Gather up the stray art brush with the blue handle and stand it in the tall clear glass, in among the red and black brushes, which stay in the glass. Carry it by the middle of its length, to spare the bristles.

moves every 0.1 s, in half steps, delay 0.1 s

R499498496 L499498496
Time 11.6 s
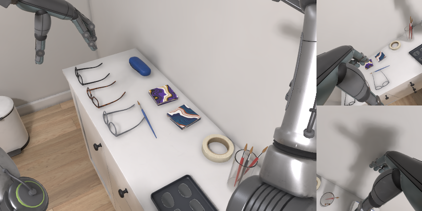C542 R581582359500600500586500551114t518487647i525624648m505625649r485625645l467623622e541590290 L444588400500600500414500449114t518513647i525376648m505376649r485375645l467377622e352583379

Lm500502500
Li498500500m500523498r500512501l500503501
Li495500500m500552482r500549492l502526508
Li494500499m502564454r502570465l507563495
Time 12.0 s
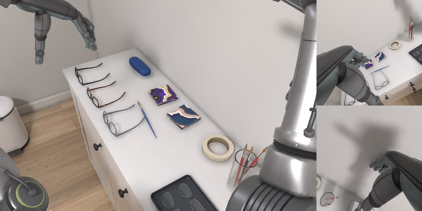C542 R581582359500600500586500551114t518487647i525624648m505625649r485625645l467623622e541590290 L444588399500600500414500449112t518513647i524376648m505390648r485383645l467380624e352583379

Li495500499m503546449r503559437l509572462
Lm502519464r503527445l506546446
Ll501513457
Lm500501493l500500483
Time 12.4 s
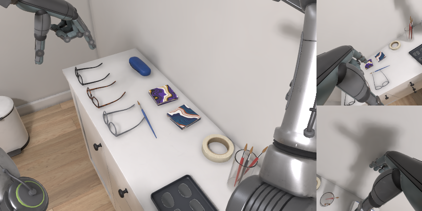C542 R581582359500600500586500551114t518487647i525624648m505625649r485625645l467623622e541590290 L444588399500600500414500449083t518513647i518376647m507448595r488452583l475456583e352583379

Lm500500495r500500498l500498495
Ll500499496
Lm500500498r500500499l500499497
Ll501500498
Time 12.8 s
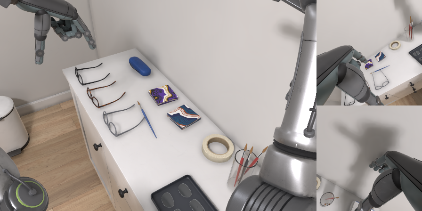C542 R581582359500600500586500551114t518487647i525624648m505625649r485625645l467623622e541590290 L444588399500600500414500449083t518513647i518376647m507448589r488452579l474454572e352583379

L499498498
L501500502
L506506508
L510514517501502502500
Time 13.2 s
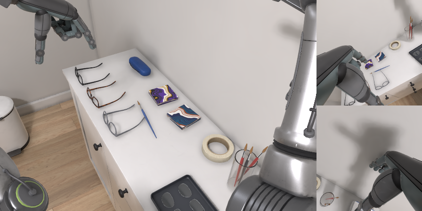C542 R581582358500600500586500551114t518487647i525624648m505625649r485625645l467623622e541590290 L444588400500600500414500449083t518513647i518376647m507448588r488452579l475454571e352583379

L515522527
L521530535500502503500
L526538543500502503500
L531544549500504503500
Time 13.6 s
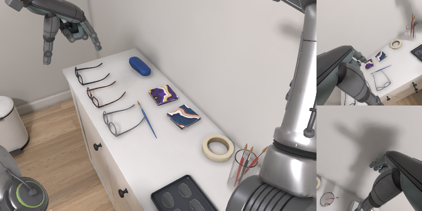C542 R581582359500600500586500551114t518487647i525624648m505625649r485625645l467623622e541590290 L447592405499600500414499450083t518513647i518376647m507448588r488452579l475454571e354585384

L534552557501504502500
L537560560501504502500
L541570562501504502500
L545576561501506502500
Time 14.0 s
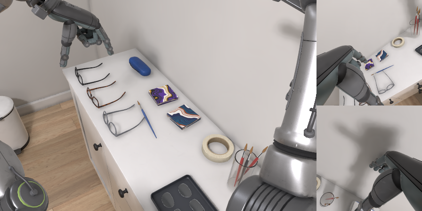C542 R581582359500600500586500551114t518487647i525624648m505625649r485625645l467623622e541590290 L453602416497600499412497452083t518513647i518376647m507448588r488452579l475454571e359591394

L548582562501506502500
L548588559501506502500
L549592556501506502500e539566563
L551596552501506502500e535566554
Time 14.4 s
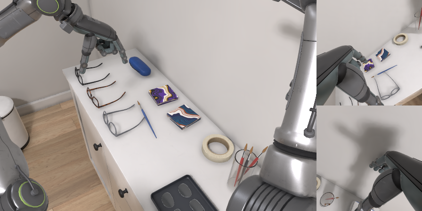C542 R581582358500600500586500551114t518487647i525624648m505625649r485625645l467623622e541590290 L461617427496600499411496455083t518513647i518376647m507448588r488452579l475454571e366603408

L547596547501506502500e533566548
L547594540e535584551
L545594537502504499500e536586548
L543590531500504497500
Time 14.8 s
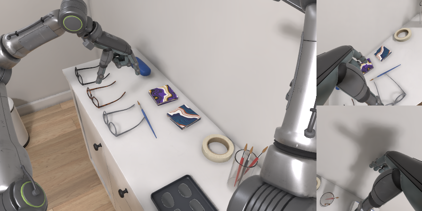C542 R581581358500600500586500551114t518487647i525624648m505625649r485625645l467623622e541590290 L470634435495600499409495458083t518513647i518376647m507448588r488452579l475454571e372615417

L538584524500504497500
L533578518500504497500
L531570515
L526562511502504499500
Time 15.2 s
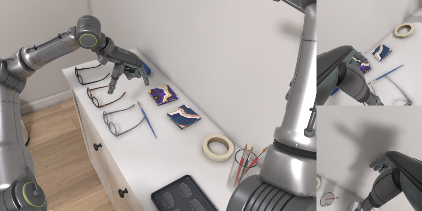C542 R581582359500600500586500551114t518487647i525624648m505625649r485625645l467623622e541590290 L477649440496600498408496460083t518513647i518376647m507448588r488452579l475454571e377628424

L522552509
L516540505
L511528502500500497500
L506518498
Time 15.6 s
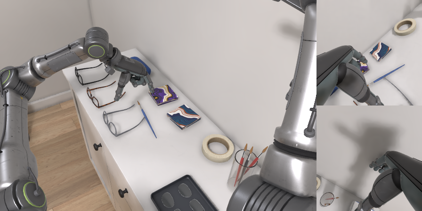C542 R581582359500600500586500551114t518487647i525624648m505625649r485625645l467623622e541590290 L481659442496600499408496462083t518513647i518376647m507448588r488452579l475454571e381638427

hold
L500500497500500500500
hold
hold
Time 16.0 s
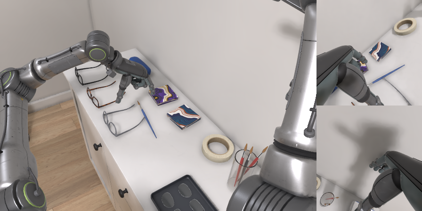C542 R581581358500600500586500551114t518487647i525624648m505625649r485625645l467623622e541590290 L482661442497600498408497462083t518513647i518376647m507448588r488452579l475454571e381639427

hold
hold
hold
L498496497
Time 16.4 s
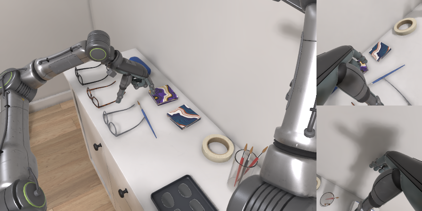C542 R581582359500600500586500551114t518487647i525624648m505625649r485625645l467623622e541590290 L482660442497600498408497462083t518513647i518376647m507448588r488452579l475454571e381640427

L496496495
hold
L496496495
hold
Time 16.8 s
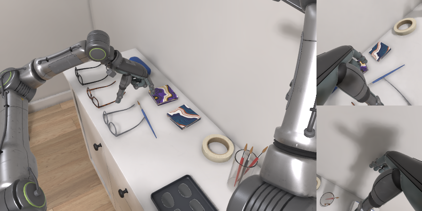C542 R581582359500600500586500551114t518487647i525624648m505625649r485625645l467623622e541590290 L481660442497600498408497462083t518513647i518376647m507448588r488452579l475454571e381639427

hold
hold
hold
hold
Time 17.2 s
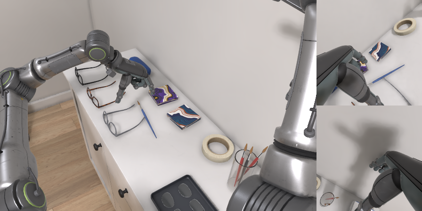C542 R581582359500600500586500551114t518487647i525624648m505625649r485625645l467623622e541590290 L481660442497600498408497462083t518513647i518376647m507448588r488452579l475454571e381639427

hold
hold
hold
R490482493503500498500 L503508500t500497501i500509502
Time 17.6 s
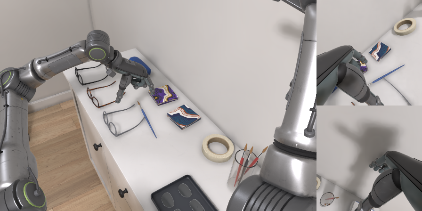C542 R581582359500600500586500551114t518487647i525624648m505625649r485625645l467623622e541590290 L481660442497600498408497462083t518513647i518376647m507448588r488452579l475454571e381639427

R483462490505498494500 L506518505t500494501i500513502
R473444487508498491500 L509526508502502499500t500491501i500514501
R471436487509496488500 L509526508t500490500i500512500
R467436485511498487500 L508526507t500490500i500511500
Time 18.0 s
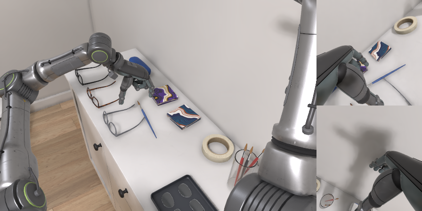C542 R578575358503600503585496552114t518487647i525624648m505625649r485625645l467623622e540588290 L483664443497600499407497462068t518505648i518391649m507448588r488452579l475454571e382642428

R468436484511498487500 L508528507t500489500i500511494
R471442484510498490500 L509528508500500497500t500489500i500511488
R475450486507496492500 L509528508t500490496i501509483
R482466489504498495500 L509528508t500490489i502508486
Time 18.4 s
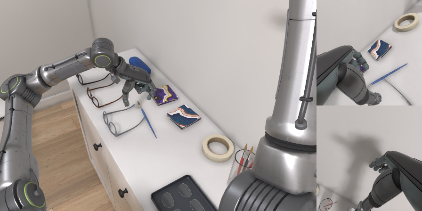C542 R574565356510599509584487553114t518487647i525624648m505625649r485625645l467623622e537584288 L484669445498600499407498462046t518491648i518407640m507448588r488452579l475454571e383647428

L509528506t500490484i501509493
R496496495502500499500 L508528507t501491484i501510498
L509530506502502499500t501491490i500505500
L508528507t501490496i501505500
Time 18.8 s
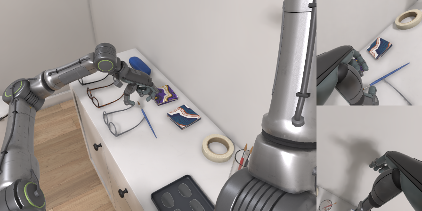C542 R572562356512599510583484553114t518487647i525624648m505625649r485625645l467623622e536581287 L486674447499600499407498463027t519478630i520418630m507448588r488452579l475454571e384652429

L506528505t501490499i501504500
L506528505502500499500
R499498496 L506528505t500498500
L506530505502500499500t500499500
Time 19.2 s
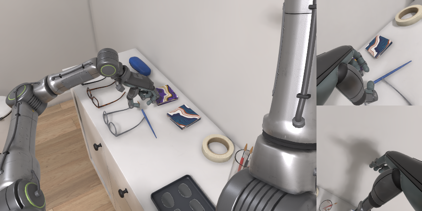C542 R572562356512599510583484553114t518487647i525624648m505625649r485625645l467623622e536582288 L488680448499600500407499463014t520467628i521422630m507448588r488452579l475454571e385657429

L505528504t500499500
L502518503502500499500t500501499i500502499
Lt500498498i500505498m500500498r500500498l500500498
L500500497t501500500i500501500m500500501r500499500l501500500
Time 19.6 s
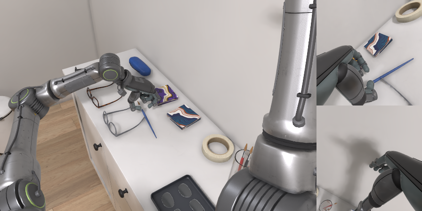C542 R572562356512599510583484553114t518487647i525624648m505625649r485625645l467623622e536582287 L489684450500600500407500463014t520467628i521423630m507448588r488452579l475454571e386661429

Lt501497500i500502500m500500499r500500499l500500499
Lt500499501i499498501m500500501r500500501l500500501
hold
Li500498500m500500501
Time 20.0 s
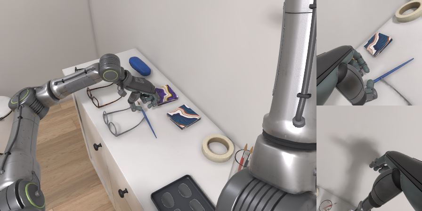C542 R572562356512599510583484553114t518487647i525624648m505625649r485625645l467623622e536582287 L489685449500600500407500463011t521465628i521424630m507448587r488452578l475454570e386661429

R498498494
R498498491
hold
hold
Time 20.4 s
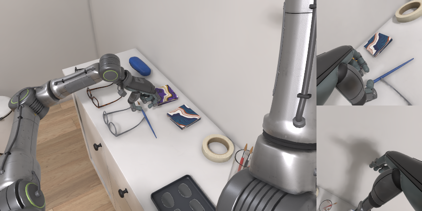C542 R572561355512599510583484553114t518487647i525624648m505625649r485625645l467623622e536582287 L489685449500600500407500463011t520465628i521423630m507448588r488452578l474454571e386661429

hold
hold
hold
L500502497
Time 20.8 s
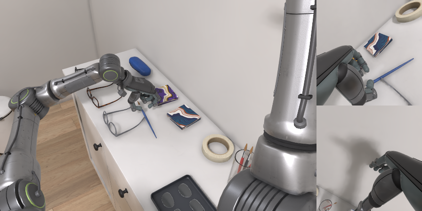C542 R572562355512599510583484553114t518487647i525624648m505625649r485625645l467623622e536582287 L489685449500600500407500463011t520465628i521423630m507448588r488452578l474454571e386661429

L500506497
L499510496
L499510496
L499508496
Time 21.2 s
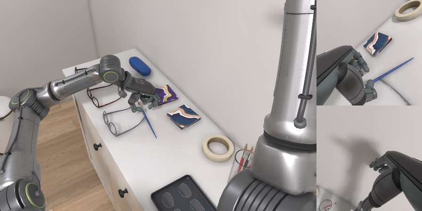C542 R572562355512599510583484553114t518487647i525624648m505625649r485625645l467623622e536582287 L489686449500600500407500463011t520465628i521423630m507448588r488452578l474454571e386662429

L500508497
L500508497
L500510497
L499510496
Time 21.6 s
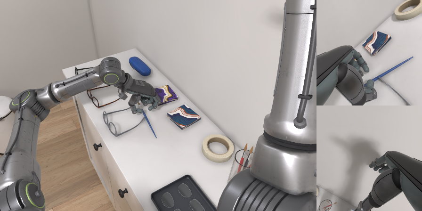C542 R572562355512599510583484553114t518487647i525624648m505625649r485625645l467623622e536582287 L489688449500600500407500463011t520465628i521423630m507448588r488452578l474454571e386664428

L499510496
L500508497
L500508497
L500508497
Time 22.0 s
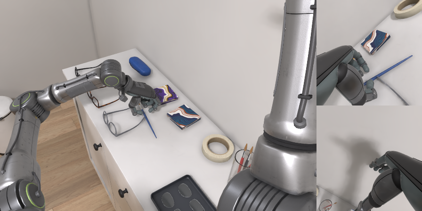C542 R572561355512599510583484553114t518487647i525624648m505625649r485625645l467623622e536582287 L489690449500600500407500463011t520465628i521423630m507448588r488452578l474454571e386665428

L499510498
L499510498
L499510498
L499510496
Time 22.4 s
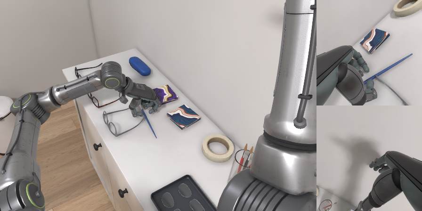C542 R572562355512599510583484553114t518487647i525624648m505625649r485625645l467623622e536582287 L489692449500600500407500463011t520465628i521423630m507448588r488452578l474454571e386667428

L499510496
L498510497
L499510498
L499510498
